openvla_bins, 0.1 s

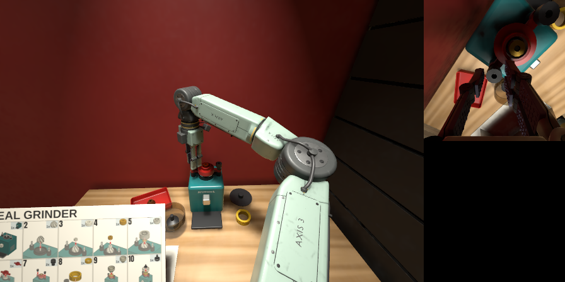R -75 80 602, 0 88 47, 64 36 -67, 32. Base. Camera 577, 0 -88 -47

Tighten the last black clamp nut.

128 128 128 128 87 106 67 128 128 128
